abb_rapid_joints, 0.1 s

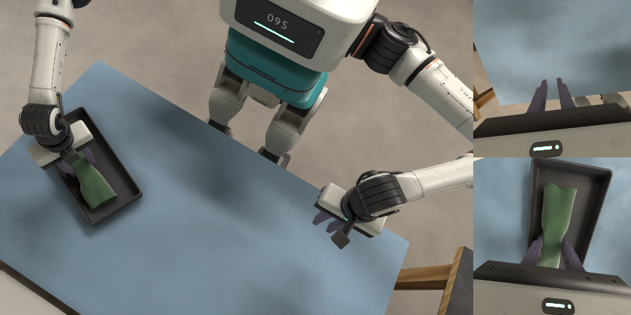R joints 93 37 -111 67 -80 73 -39, 572 -297 25, 0 0 -100, -92 39 0, 45. L joints 105 68 -100 113 -83 91 -135, 409 322 142, 0 0 -100, 0 -100 0, 26. Torso joints 335. Base. Camera 692 132 906, -38 -9 -92, -49 86 12
T_ROB_R: MoveAbsJ [93.3,37.3,-111.3,67.3,-80.0,73.3,-39.0], vmax, fine, tool0;
T_ROB_R: g_MoveTo 44.8;
T_ROB_L: MoveAbsJ [105.3,67.6,-100.5,112.8,-83.0,91.2,-135.2], vmax, fine, tool0;
T_ROB_L: g_MoveTo 25.7;
Set_torso [334.7];
Set_base [0.0,0.0,0.0];

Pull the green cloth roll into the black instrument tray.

T_ROB_R: MoveAbsJ [93.3,37.3,-111.3,67.3,-80.0,73.4,-39.0], vmax, fine, tool0;
T_ROB_R: g_MoveTo 59.8;
